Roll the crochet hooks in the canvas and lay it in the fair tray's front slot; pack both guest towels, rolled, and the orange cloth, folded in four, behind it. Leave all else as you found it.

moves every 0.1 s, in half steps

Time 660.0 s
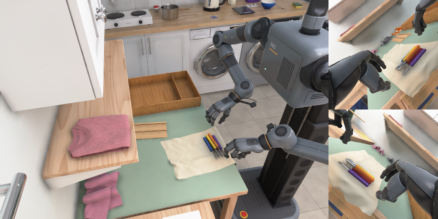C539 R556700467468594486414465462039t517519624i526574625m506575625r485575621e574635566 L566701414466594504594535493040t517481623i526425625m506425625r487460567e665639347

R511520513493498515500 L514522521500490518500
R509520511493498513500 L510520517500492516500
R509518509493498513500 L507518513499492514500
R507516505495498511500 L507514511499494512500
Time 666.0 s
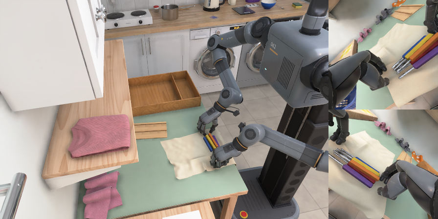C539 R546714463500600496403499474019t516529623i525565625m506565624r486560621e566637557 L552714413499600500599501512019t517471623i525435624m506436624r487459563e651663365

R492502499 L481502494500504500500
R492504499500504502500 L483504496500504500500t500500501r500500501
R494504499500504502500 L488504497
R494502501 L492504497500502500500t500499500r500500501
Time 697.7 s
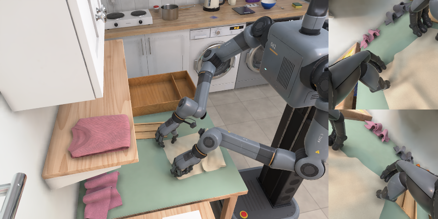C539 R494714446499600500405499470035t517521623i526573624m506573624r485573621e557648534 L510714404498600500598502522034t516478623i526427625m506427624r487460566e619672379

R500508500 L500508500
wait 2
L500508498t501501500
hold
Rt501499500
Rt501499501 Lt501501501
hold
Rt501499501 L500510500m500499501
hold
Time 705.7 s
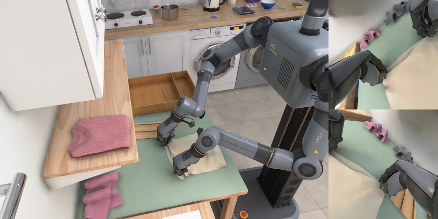C539 R493712446500600500405500470000t517544621i524556624m506556624r487552621e556647533 L509712404501600500597499522000t517453620i524445623m506450621r486457556e618672379

R502488502 L500488500i499511496m500505498
R500492500 L500490500
R500496500
Lt503485493
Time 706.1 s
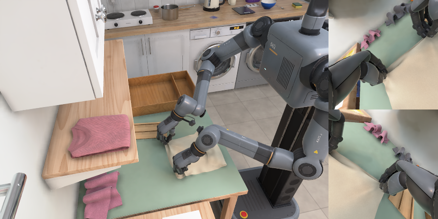C539 R493710446500600500405500470000t517544621i524556624m506556624r487552621e556647534 L509710404501600500598499522000t517453620i524445624m506451621r486457556e617672379

hold
Lm500505497
hold
R500496500 L500496500t503484493
R502492500500500498500 L500492500500502498500
R504488502502500496500 L500490500500502496500
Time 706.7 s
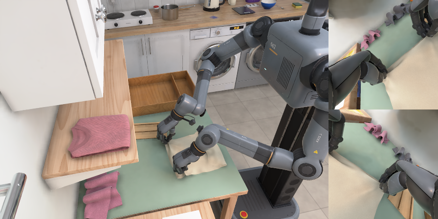C539 R493709446501600501405502470000t517544621i524556624m506556624r487552621e556646534 L509709404502600500598498521000t517452621i524444624m506451621r486457556e617671379

R504484502502498496500 L500486500500502496500i499512495
R506480501501498494500 L502482500501504494500t503484492m500506497
R510478503501500492500 L504478502501504494500
R514474503503498492500 L506476501501504492500
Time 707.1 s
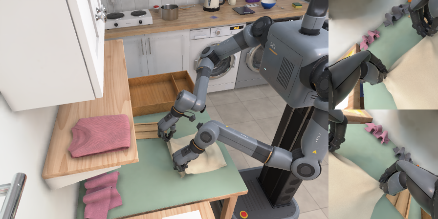C539 R495705446506600502405507469000t517544621i524556624m506556624r487552621e555644535 L509705404506600501598494519000t517452621i524444624m506451622r486457556e615671378

R518472502503498492500 L506474501503504490500
R519470504503498490500 L508472503503504490500
R521472504503498490500 L510472503501506490500
R523474506503498492500e491482509 L510474503501506490500
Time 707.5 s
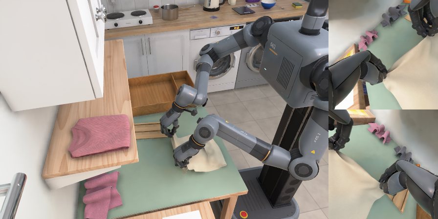C539 R500699447513599504407514467000t517544621i524556624m506556624r487552621e553642537 L512699404514599501598486515000t517452621i524444624m506451621r486457556e612670378

R525474505503498494500 L514476503501504492500
R529474505500498498500 L521474506502504498500
R533474509498498502500 L527474507500504504500i499513495
R537472510499498506500 L535472508499502506500
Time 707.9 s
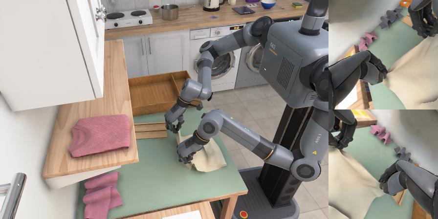C539 R507693449513599504407514466000t517545621i524556624m506556624r487552621e554639541 L517694406514599502598486512000t517452621i524444624m506452621r486457556e614670377

R541472510499498506500 L543472510499502506500
R543474510497498506500 L547476509499502508500
R543480512497498506500 L547480511499504508500
R545484509499498506500 L547482511499504506500
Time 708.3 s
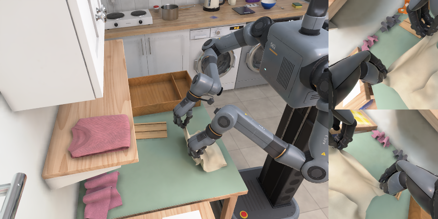C539 R516687451508600502407508464000t517544621i524556624m506556624r487552621e558639547 L527688408508600501599492510000t517452621i524445624m506452621r486457556e623671376

R545488509499498506500 L545486511499502506500
R543492512497498508500e521498524 L543494510499502508500e549496489
R543498512495498511500e523500526 L539498510499502510500
R543502510495498513500 L537502510499504514500
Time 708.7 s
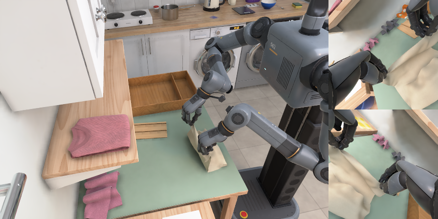C539 R525686453500600500407500463000t517544621i524556624m506556624r487552621e562639552 L536687410500600500600500508000t517452621i524444624m506452621r486457556e634671374

R543504510495498513500 L537502508499504514500
R543504512495498515500 L537502508499502514500
R543504512493498515500 L535502508500502516500
R543504512493498515500 L535504508498502516500
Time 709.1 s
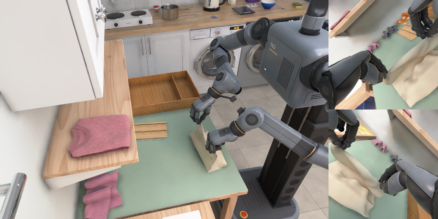C539 R534687456489599495408488462000t517544621i524556624m506556624r487552621e570642557 L543687412488599499599512506000t517452621i524444624m506452621r486457556e648668373

R541504510495498515500 L535504508498502516500
R541506510495498515500e530504519 L537506506500504516500
R541508510493498515500e532500521 L537506506500504516500
R541510510492498515500 L537510508500502518500
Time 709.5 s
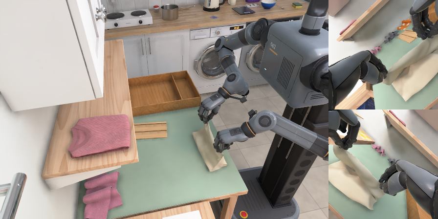C539 R543688457478597490411476461000t517544621i524556624m506556624r487552621e577643562 L551688414476597499597524504000t517452621i524444624m506452621r486457556e662662372

R541514512492498517500 L539514508500502520500
R539518512492498519500 L541518508498502520500
R539520510492498519500 L541518508498502520500
R539522510492498519500 L539520508500502522500
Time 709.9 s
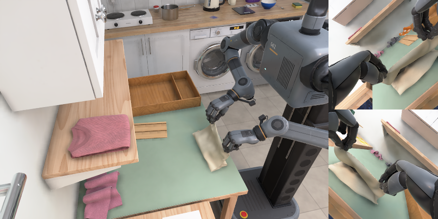C539 R552691460465592484416461462000t517544621i524556624m506556624r487552621e586644566 L559692415461592499592539502000t517452620i524444624m506452621r486457556e679653377

R537524510492498519500 L537522506500502522500e565456549
R535524508492498519500m500494498 L535524506498504522500e548460539
R533524509492498517500 L533526509498504520500e526468501
R529522507492498515500t503518492 L531526509502504516500e501478456
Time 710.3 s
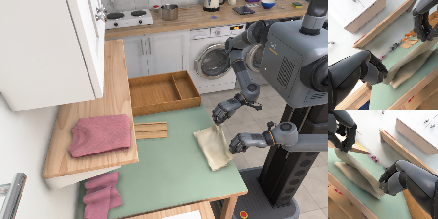C539 R559696462453585478423448464000t517544621i524556624m506556624r487552621e593645567 L567697418448585499585552499000t517452620i524444624m506452621r486457556e690644383

R527522507493498515500 L525522507502504516500e483486429
R525520505493498513500t503519491 L523520506502504516500e473490430
R525520505493496511500m500494497 L523520506501504514500
R523522508493498511500 L521520506501504514500
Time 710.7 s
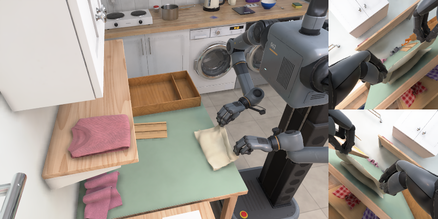C539 R564701463445579473429438466000t516544621i524556624m506556624r487552621e595646567 L572702419438579502579562497000t517452620i524444624m506452621r486457556e685641370

R521522508495498511500 L521520506501502514500
R517520506495498511500 L517520504501502512500
R513518505495498509500 L513518505501502510500
R510516503497498506500 L510514503501502508500
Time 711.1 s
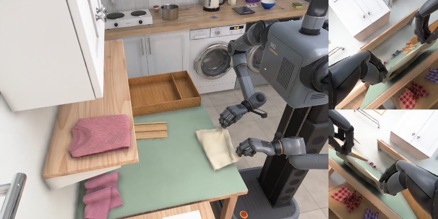C539 R567705464439573469434432467000t516544621i524556624m506556624r487552621e597648566 L575705420432573503573569497000t517452620i524444624m506452621r486457556e681642364

R508512503497500506500 L508512501501502506500
R506508501499500506500 L506510503500502504500
R504506502 L504506502
L502502500500500502500
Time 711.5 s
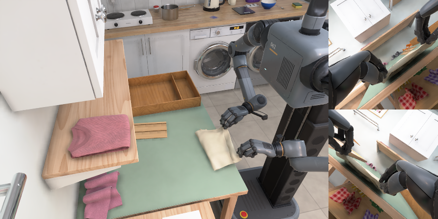C539 R569706464437571468437429468000t516544621i524556624m506556624r487552621e598650565 L576707420429571504571571496000t517452620i524444624m506452621r486457556e679643363

R500502500498500500500
R500500500
hold
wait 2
R502502500 L500502500
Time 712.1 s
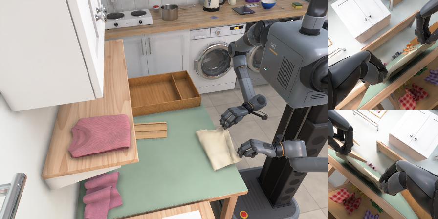C539 R569706464437571468437429468000t516544621i524556624m506556624r487552621e597650565 L576707420429570504570571496000t517452620i524444624m506452621r486457556e679643363

R504506502500500502500 L502506502500500502500
R506510503498500504500 L502508502499500506500
R508512503497500506500 L502510502499500506500
R510514503497500506500 L502514502501500506500
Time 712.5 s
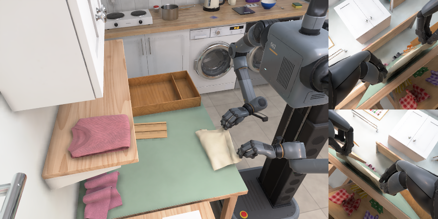C539 R570709465434568467440426470000t516544621i524556624m506556624r487552621e598651564 L577709421427568504568574496000t517452620i524444624m506453621r486457556e678644363

R513518505497500506500 L504518502501500508500
R513520507497500508500 L504518502501500508500
R513518507497500508500 L502516502501500508500
R513518505497500508500e501514486 L502516502501500508500
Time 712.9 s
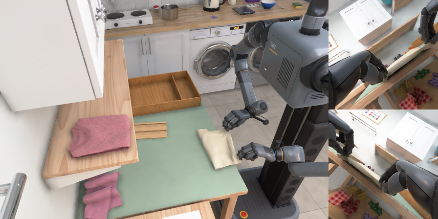C539 R573712466430563465444422472000t516544621i524556624m506556624r487552621e600653562 L577713421422563504563578497000t517452620i524444624m506452621r486457556e675648364

R513518505497500506500 L504518502501500510500
R511516505497500506500 L504516502499500508500
R510512503497500506500 L502512502499500506500
R508508503 L502508502500500504500
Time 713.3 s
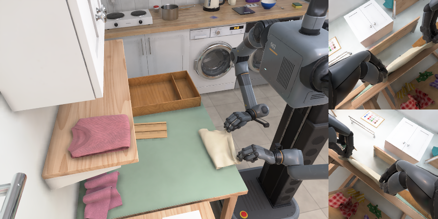C539 R575715467427558463448419474000t516544621i524556624m506556624r487552621e600656559 L578716421419558504558581497000t517452620i524444624m506452621r486457556e673651366

R504508502500500502500 L502506500
hold
hold
R500500502 L500500500
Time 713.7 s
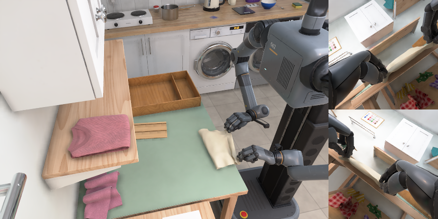C539 R575716467427558463449418473000t516544621i524556624m506556624r487552621e601657559 L578716421419558504558581497000t517452620i524444624m506452621r486457556e673651366

hold
L500500500500500502500
hold
L500500500500500500500
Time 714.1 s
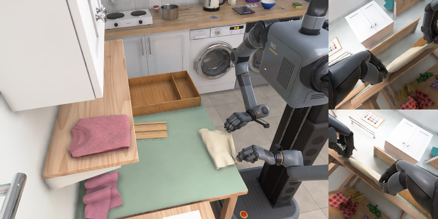C539 R575716467427558464449418473000t516544621i524556624m506556624r487552621e601657559 L578716421418557504557582497000t517452620i524444624m506452621r486457556e672651366

hold
hold
R500502500498500500500 L498502500
R498506498 L498504498
R494510499 L496506498
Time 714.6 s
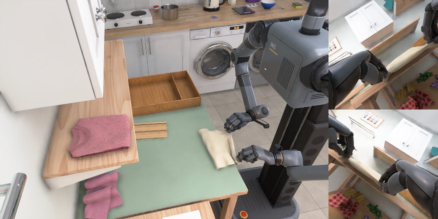C539 R575717467427557463449418474000t516544621i524556624m506556624r487552621e601657558 L578717421418558504557582497000t517452620i524444624m506452621r486457556e672652366

R494512499 L496508498
R494516499 L496512498
R492516499 L496512498
R494516499 L496512500
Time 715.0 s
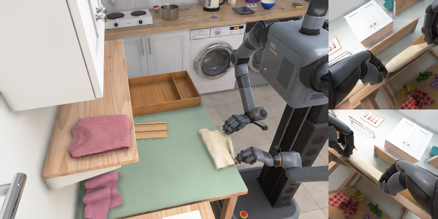C539 R574720466427557463449418474000t516544621i524556624m506556624r487552621e600658557 L577719421418557504557582497000t517452620i524444624m506452621r486457556e671653366

R496514500i499487495 L498512500
R498510500t503513494i499490496m500496498r500501500 L500508500t502491496i499509497m500501500r500501502
R500506500t501500500i500498499m500501500r500505500 L500504500t500503501i500503499m500495502r500501505e505502506
R504504502498500500500t501490502i500504500m500505501r499509500 L502504500t500514503i500496500m500488503r500500507
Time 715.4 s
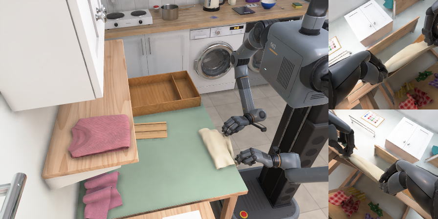C539 R573722466427557463449418474000t516544621i524556624m506556624r487553621e600659556 L577721421418557504557582497000t518453621i524444625m506452622r487458559e671654367

R506502501m500503501r499506500 L506504501t499511503i500499500m500491503r500500507
R506502499500500500500t501486502i501507501m500506501r499507500 L506502501t499514502i501494500m500488502r500501505
R504502500t500494501i500503501m500502500r500503500 L506502501t500505501i500498501m500496501r500502503
R506502501t500494500i501506500m500506500r499506500 L508502501t500508500i501493500m500493500r500501502
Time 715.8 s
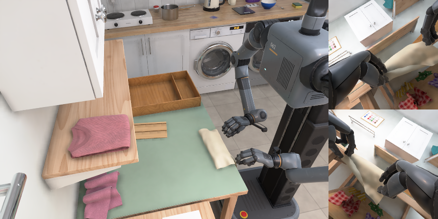C539 R574723466427557463449418475014t517531624i525562625m506562625r486562621e601660555 L578722421418557504557582497011t517467624i525439625m506439624r487459566e671654368

R506500503t500499500i500502500m500502500r500502500 L508502501t500502500i500498500m500498500
R508498503t500495500i500505500m500506500r500505500 L512500501t500506500i501494500m500494500
R510498503t500498500i500502500m500502500r500502500 L516498502t500502500i500498500m500499500
R511496507t500495500i500504500m500505500r500505500 L520496502t500506500i501494500m500495500
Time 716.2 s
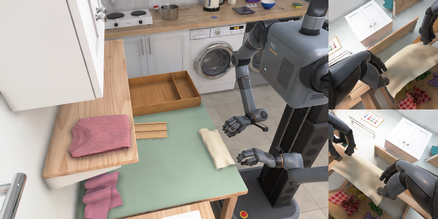C539 R576723467427557463449418475023t517527624i525566625m506567625r486567621e602660556 L580722422418558504558582497021t517472624i525434625m506434625r487460567e672653368

R513492509t500498500i500502500m500502500r500502500 L522496500t500502500i500499500m500499500
R511490509t500495500i500505500m500505500r500505500 L522494498t500506500i500495500m500494500
R509490509t500498500i500502500m500502500r500502500 L520494498t500502500i500498500m500498500
R505488508502500498500t500495500i500504500m500504500r500504500 L512492497500500498500t500505500i500495500m500495500
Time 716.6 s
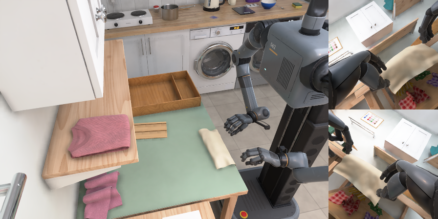C539 R578721469427557463449418475031t517523624i526571625m506571625r485571621e603658558 L585721421418558504558582497030t517477624i526430625m506430625r487460567e674651367

R500484504504500496500t500498500i500502500m500501500r500501500 L504488496499500494500t500502500i500498500m500499500
R498482502503500492500t500495500i500504500m500504500r500504500 L502484496499500492500t500505500i500496500m500495500
R496478502503500492500t500498500i500502500m500502500r500502500 L500480498499500490500t500502500i500499500m500498500
R496472502505500491500t500496500i500504500m500504500r500504500 L500474496501500490500t500505500i500496500m500495500
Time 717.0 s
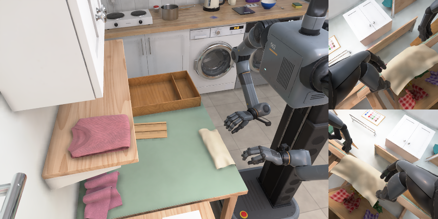C539 R578717470430562464445421472038t517519624i526574625m506574625r485574621e602655561 L586717420422562504562578496038t517480624i526426625m506426625r487460567e676647364

R496470502505500489500t500498500i500502500m500502500r500502500 L500470498501500490500t500502500i500498500m500499500e519470492
R496472500503500492500t500496500i500504500m500504500r500504500 L500470498499500490500t500504500i500496500m500496500
R494474501503500494500t500498500i500502500m500502500r500502500 L500472498499500492500t500502500i500498500m500499500
R494476501503500494500t500497500i500503500m500503500r500503500 L500476498499500494500t500503500i500497500m500497500
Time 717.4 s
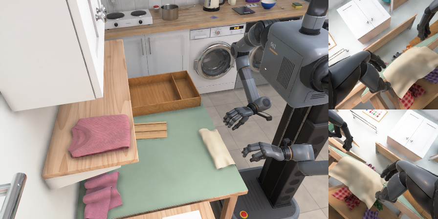C539 R577711470435568466439426470045t517516624i526578625m506578625r485578621e601650565 L586711420427568504568573496045t517484624i526423625m506422625r487460567e680641362

R494480501504500496500 L498480498499500494500
R496486498502500498500t500498500r500502500 L498484498500500496500t500502500i500498500m500498500
R498490498500500498500 L500490500500500498500
R498494500 L500494500
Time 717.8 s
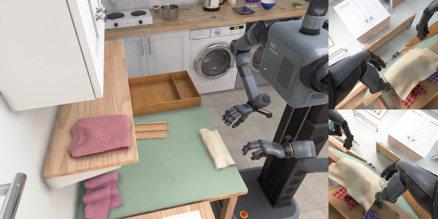C539 R577708470437570467437429469049t517514624i527579625m506580625r484580621e601647567 L586708420429571504570571496049t516486624i527421625m506420625r487460567e681638361

hold
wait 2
Rt500499500i500502500m500501500
Rt500493501i501508501m500505500r500494498
Rt500484501i501514501m500513501r502477488
